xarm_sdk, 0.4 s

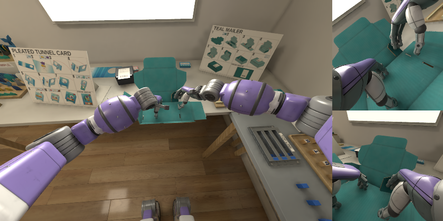R 555 -100 854, -6 46 -88, 99 12 0, 65, tips 15 6 124, 21 86 125, 4 87 126, -12 87 122. L 526 17 819, -5 1 -100, -97 22 5, 67, tips 15 -7 124, 22 -93 125, 4 -86 125, -12 -87 122. Base. Camera 149 -4 1328, 59 -4 -80, -7 -100 0
right.set_servo_cartesian([554.7, -99.6, 853.9, 179.9, -27.9, 97.1])
right.set_gripper_position(578)
right.move_thumb(15.4, 6.4, 124.0)
right.move_index(21.3, 86.2, 125.3)
right.move_middle(3.9, 87.1, 125.6)
right.move_ring(-12.4, 87.2, 121.8)
left.set_servo_cartesian([525.7, 17.2, 818.5, 177.3, -0.3, -102.9])
left.set_gripper_position(597)
left.move_thumb(15.2, -6.8, 124.4)
left.move_index(22.3, -92.9, 125.0)
left.move_middle(3.9, -85.7, 124.5)
left.move_ring(-12.4, -87.5, 121.6)
base.move(0.0, 0.0, 0.0)

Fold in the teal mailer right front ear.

right.set_servo_cartesian([483.5, -163.2, 859.2, 180.0, -28.0, 97.1])
right.set_gripper_position(579)
right.move_thumb(15.5, 6.5, 124.0)
right.move_index(21.7, 86.9, 125.3)
right.move_middle(4.4, 87.5, 124.9)
right.move_ring(-12.3, 86.7, 121.7)
left.set_servo_cartesian([522.9, 18.6, 805.8, 174.8, -0.1, -102.9])
left.set_gripper_position(637)
left.move_index(21.0, -89.7, 126.0)
left.move_middle(3.9, -95.2, 127.5)
left.move_ring(-12.4, -87.4, 121.6)
base.move(0.1, 0.0, 0.0)
